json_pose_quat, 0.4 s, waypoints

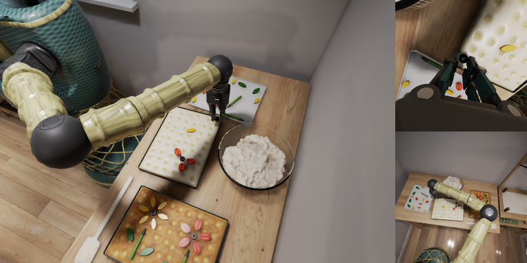R 763 -131 78, 1 0 -100, -100 -5 -1, 19. Camera 836 -698 802, -15 54 -83, 98 22 -4
{"arm": {"position": [0.763, -0.131, 0.078], "rotation": [0.005, -0.725, 0.689, -0.005], "gripper": 0.019}}

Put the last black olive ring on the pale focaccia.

{"arm": {"position": [0.720, -0.159, 0.069], "rotation": [0.004, -0.550, 0.835, 0.000], "gripper": 0.017}}
